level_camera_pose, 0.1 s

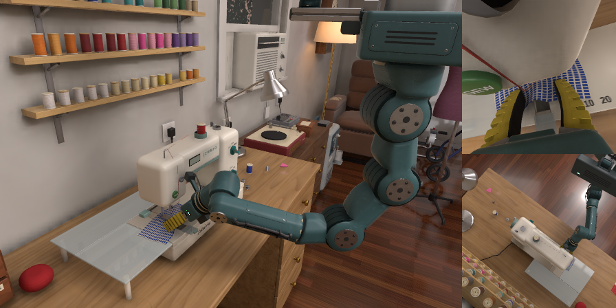R -147 543 777, -62 69 36, 50 0 87, 56. Base. Camera 632, 1 38 92, 100 -3 0
R463636444438569536550500587056 B500500500

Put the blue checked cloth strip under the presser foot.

R464633444438570536550500587060
